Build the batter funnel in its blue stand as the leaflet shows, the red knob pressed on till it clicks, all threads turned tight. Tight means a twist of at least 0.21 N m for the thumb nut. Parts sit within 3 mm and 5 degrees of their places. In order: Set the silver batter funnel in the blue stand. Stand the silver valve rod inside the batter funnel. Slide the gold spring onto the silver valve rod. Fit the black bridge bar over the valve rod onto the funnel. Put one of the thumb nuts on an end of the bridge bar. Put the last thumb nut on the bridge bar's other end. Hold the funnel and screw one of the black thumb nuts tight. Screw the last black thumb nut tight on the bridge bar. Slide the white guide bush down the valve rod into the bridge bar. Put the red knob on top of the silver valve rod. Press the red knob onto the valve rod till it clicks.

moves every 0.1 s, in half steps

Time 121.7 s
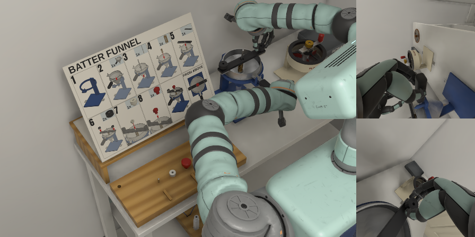C549 R561754549499600500582501557022t511522604i520555606m505557605e605691494 L567762506460571558418500443018t512476604i517446605m504445605e510704426

R497496494501508498500t500499500i500502500m500502500
R500496493500428500500t500499500i499502500m500502500
R502494492498398499500t500497500i500503500m500502500
R501494494500392500500t500496500i500503500m500503500
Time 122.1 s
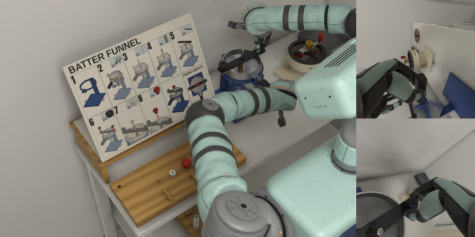C549 R561754549500600500545500589027t511520604i520559606m505559606e614691495 L567762506460570558418500443018t512476604i517446605m504445605e510704426

R498496496500390500500t500497500e595500496
R498496496500390500500t500499500i500502500
R499496497500390500500t501500500
R501496498500392500500t501500500
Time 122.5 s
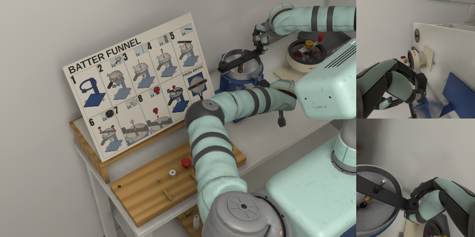C549 R561754548501600500463501593031t512518604i520561606m505561606e632691493 L567762506460571559418500443018t512476604i517446605m504445605e510704426

R502496497499394502500
R501496498499398502500
R499494502500398500500e494550499
R499494502500394500500t501501501i500496500m500497500
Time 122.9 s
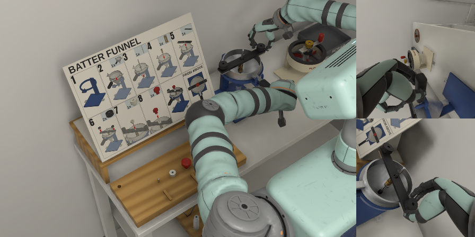C549 R562754549502600500408502539031t512518604i520561606m505561606e637697492 L567762506460571558418500443018t512476604i517446605m504445605e510704426

R499498497499392502500t501504501i500494500m500494500
R498498496501400503500i500494500
R499496495501474503500t500506500i500496500m500495500
R499496495500560500500t500504499i500497499m500499499
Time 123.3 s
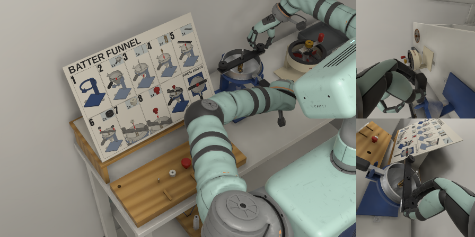C549 R561754549500600500400500502023t512520605i520556606m505556606e626704493 L567762506460571558418500443018t512476604i517446605m504445605e510704426

R501496494501598498500t501509497i499496498m500498498
R501496494501604498500t502513496i499494498m500495497e549448492
R499496495502602501500
R496494495501600503500i499493498
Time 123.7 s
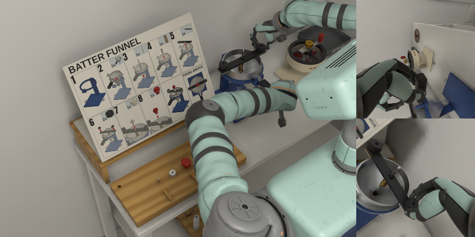C549 R562754548501600500430501572020t512522604i520555605m506556605e638695492 L567762506460571558418500443018t512476604i517446605m504445605e510704426

R496494495499602502500
R498494496500606500500m499494498 Lt501476492i500517494
R498494496501610498500
R498494496501610498500
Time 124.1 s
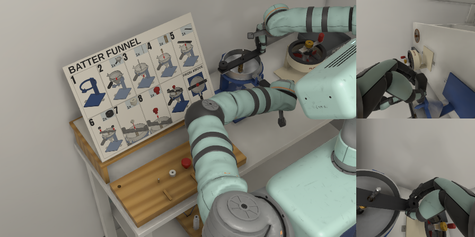C549 R562754549499600499504501600020t511523604i520555605m505556605e629692494 L567762506460571558418500443018t512477604i518446605m504445605e510704427

R498494496501610498500e405496507
R498494496501610498500t504510498
R498494496499610497500t502505499i499497499m500497499
R499494495499610497500t499500500i500501500m500501500
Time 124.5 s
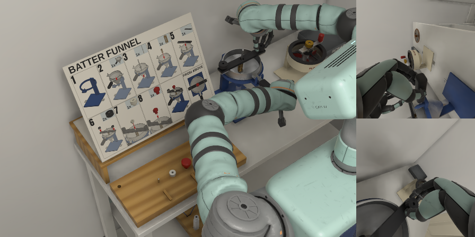C549 R562754549499600500577501564021t512522604i520555605m505556605e608692494 L567762506460571558418500443018t512477604i518446605m504445605e510704427

R498494492499552497500t499499500
R498494492499462497500t500499500i500502500m500502500
R501494494500408500500t500498500i500502500m500502500
R503494495500392500500t500497500i500502500m500503500
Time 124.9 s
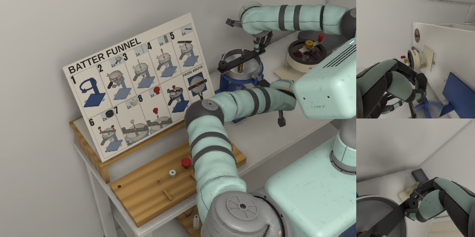C549 R561754549500600500554500584025t511520604i520558605m505559605e611692494 L567762506460570558418500443018t512477604i518446605m504445605e510704427

R500494496500390500500t500497500i500502500m500502500e595498500
R498496496500390500500t500498500i500501500m500500499
R498496496500390500500i500502500m500499500
R499496497499390502500t501499500m500500501
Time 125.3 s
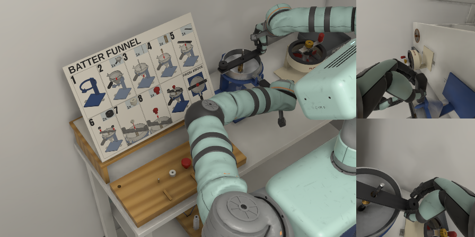C549 R561754548501600500473500596029t511518604i520560605m505560605e631692493 L567762506460571558418500443018t512477604i518446605m504445605e510704427

R502498497499394502500 Lt502476491i499516494
R501498498500398500500
R499496502500398500500m501501500
R499494502499396502500e476556505
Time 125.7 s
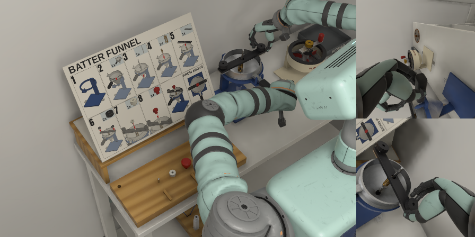C549 R561754549502600500413501549030t512518604i520561605m505561606e637696492 L567762506460571558418500443018t512477604i517446605m504445605e510704427

R498496499499392502500t501505500i500495500m500494500
R500498496501390503500m500494500
R499498495501410503500i500495500m500494500
R497496494500454500500t500501500i499500500m500499499
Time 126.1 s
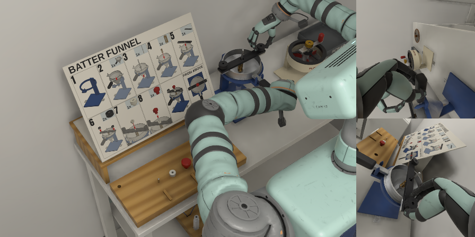C549 R561754549499600500402499480023t513520605i521556605m505555606e622705494 L567762506460571558418500443018t512477604i517446605m504445605e510704426

R497496494501488498500t500505499i499498500m500498499
Rt500510498i499496499m500497498
Rt500512497
R500494496501522498500t501513497i499494498m500494498
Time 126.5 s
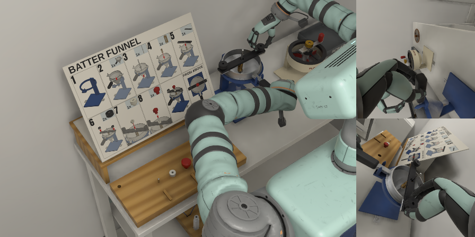C549 R561754549500600500402500481021t513522604i520556605m505555605e620705494 L567762506460571558418500443018t512476604i517446605m504445605e510704426

R499494495501566498500
R500494496500596500500
R501494494500604500500
R499496495502604501500e536444493
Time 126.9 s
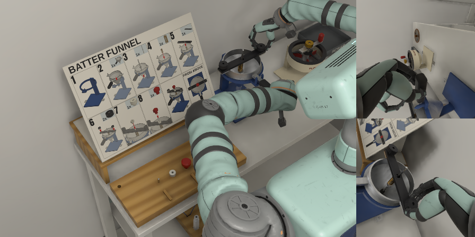C549 R562754549502600500413502549020t512522604i520555605m506555605e636700492 L567762506460570558418500443018t512477604i517446605m504445605e510704426

R497496494501600503500
R497496494499600502500
R498496496500604500500
R497494498503608499500
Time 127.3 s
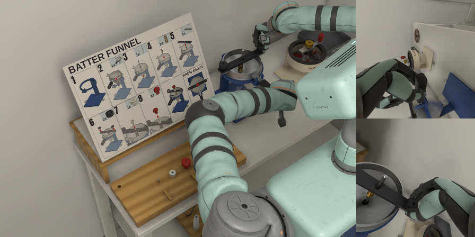C549 R562754548500600499473501596020t511523604i520555605m506556605e634692493 L567762506460571558418500443018t512477604i517446605m504445605e510704426

R497494498503610499500t504511497
R498496496501610498500
R498494496501610498500
R498494496501612498500t502508498i500496499m500495499
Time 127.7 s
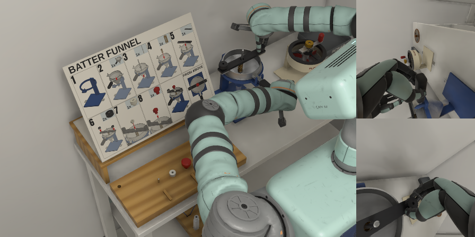C549 R562754549499600499554501584020t513523604i520556605m506556605e617693495 L567762506460571558418500443018t512476604i517446605m504445605e510704426

R498496496499610497500t500502500i500499500m500499500
R498494496499588497500t499499500i500501500m500501500
R499494495502508497500t499499500m500502500e483496497
R500494496503430499500t500498500i500502500m500502500
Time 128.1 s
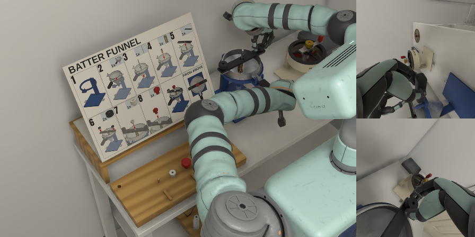C549 R561754549500600500576500565024t512521604i520558605m506558605e603693493 L567762506460571558418500443018t512476604i517446605m504445605e510704427

R502494497500398500500t500497500i500502500m500502500
R500494496500392500500t500497500i500503500m500503500
R499496495500390500500
R498496496502390501500t501498500i500501500e584502491
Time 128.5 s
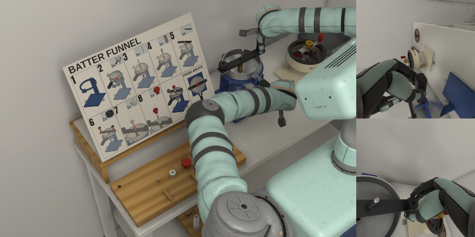C549 R561754548500600499504501600029t511519604i520561605m506561605e625693494 L567762506460571558418500443018t512476604i517446605m504445605e510704426

R499494497502392501500
R499494497500392500500
R501498498499396502500 Lt503476490m499508497
R500496500499400502500
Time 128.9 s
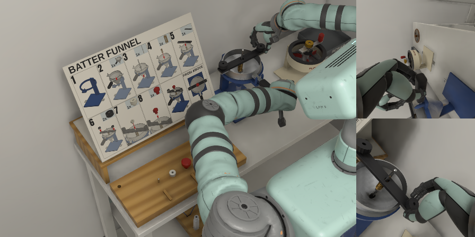C549 R562754548501600500430501572030t512518604i520561605m506561605e637693492 L567762506460571558418500443018t512476604i517446605m503445605e510704426

R500494500500400500500
R500496500500398500500t500502500i500498500m500498500
R499496497499394502500t500505500i500495500m500494500
R498496496499398502500
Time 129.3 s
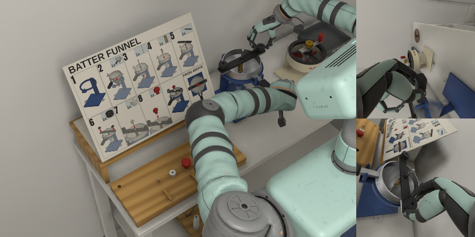C549 R562754549501600500400501501025t512520604i520558605m506558606e631702493 L567762506460571558418500443018t512476604i517446605m503445605e510704426

R499498495501466503500t500504500i500495500m500495500
R499498495500552500500t501500500i500499500m500499500
R503496495501596498500t501505499i500498499m500498499
R501496494501604498500t502510498i499497499m500496498e552446491
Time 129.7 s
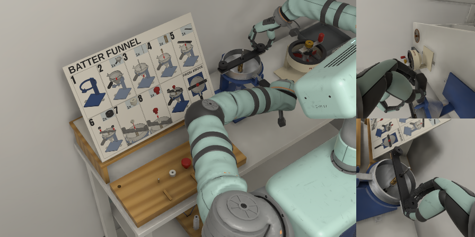C549 R562754549501600500408501538022t512521604i520556605m506556606e635701492 L567762506460570558418500443018t512476604i517446605m503445605e510704426

R498494492500602500500t502512497i499495499m499494498
R495496493502600501500i499495499
R494496494502602501500t502511497i499493498m500493497
R497494498502608501500
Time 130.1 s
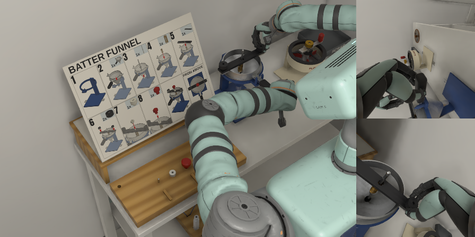C549 R562754548500600499461501592020t511523604i520556605m505556605e635691492 L567762506460571558418500443018t512476604i517446605m503445605e510704426

R497494498502610501500
R498494496503610499500m500494498
R498494496501610498500e404498509
R498494496501610498500
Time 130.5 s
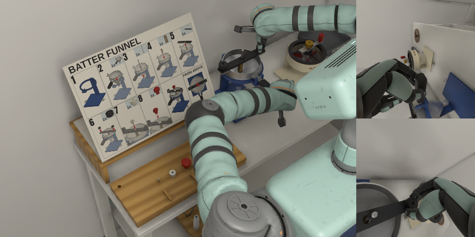C549 R562754549499600499543502590020t512522604i520556605m506555605e620691495 L567762506460571558418500443018t512476604i517446605m503445605e510704427

R498494496502610497500t501506499i500497499m500497499
R498494496502608497500t500501500i500501500m500500499
R499494495501560498500t500499500m500501500 Lt502476491
R499494495501472498500t500499500i500502500m500502500
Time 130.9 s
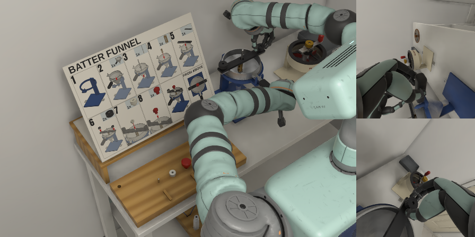C549 R561754549500600499583501556023t511521604i520557605m506557605e601692493 L567762506460571559418500443018t512476604i517446605m503445605e510704427

R500494496503412499500t501498500i500502500m500502500
R502492497502394501500t500497500i500502500m500502500e597492508
R500494496500390500500i500502500m500502500e595494500
R498496496500390500500t500498500m500502500
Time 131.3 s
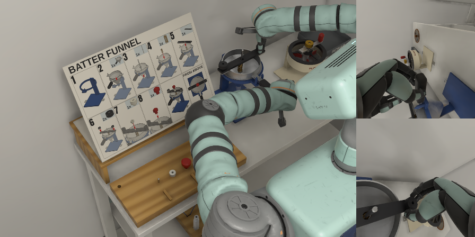C549 R561754548500600500516500599028t511519604i520560605m506559605e621690495 L567762506460571559418500443018t512476604i517446605m502445605e510704426

R498496496500392500500t501499500
R499496497499392502500t501499500i500501500
R501496498499394502500
R501496498501396503500
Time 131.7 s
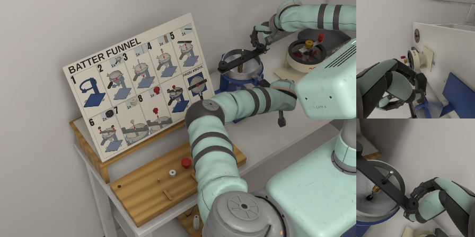C549 R561754548501600499439501579030t512518604i520561605m506561605e636692492 L567762506460571559418500443018t512476604i517446605m502445605e510704426

R500496500501400503500
R499496502500398500500e483556502
R500496500500392500500t500504500i500496500m499496500
R499498497499390502500i500495500m499495500
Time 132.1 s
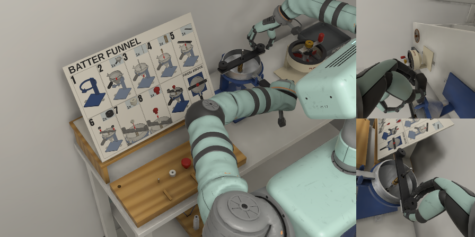C549 R562754549501600500401501511027t512519604i520559605m505559605e633701493 L567762506460571558418500443018t512476604i517446605m502445605e510704426

R497496494501408503500t500504500m500495500
R498496492501450503500t500504500i500495500m500496500
Rt500501500i499499500m500499500
R501496494501498498500t501506499i499498500m500498499
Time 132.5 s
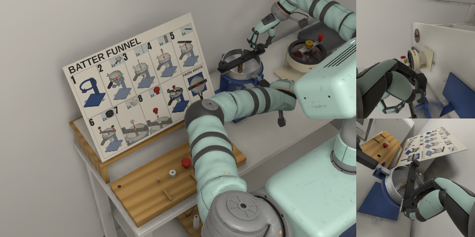C549 R561754549499600500402499479023t513521605i520556606m505556606e621705494 L567762506460571558418500443018t512476604i517446605m502445605e510704426

Rt501511497i499496499m500496498
R499496497501518498500t501508498i500497499m500497498 Lt501476491
R499496497501562498500t500509498i500496498m500495498
R500496496501594498500i499496499m500495499
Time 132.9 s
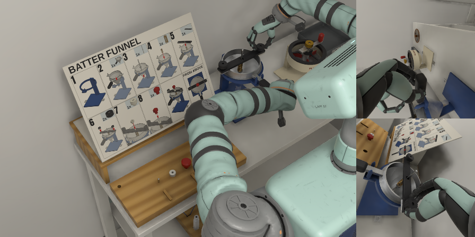C549 R561754549501600500400501510021t512522604i520556605m505556605e628704493 L567762506460571558418500443018t512476604i517446605m502445605e510704426

R501496494500604500500t501509498i499495499e564454493
R500496496499604502500t502511497i499495499m500494498
R499496495501602503500t502512497i499494499m500493498
R497496494502600501500
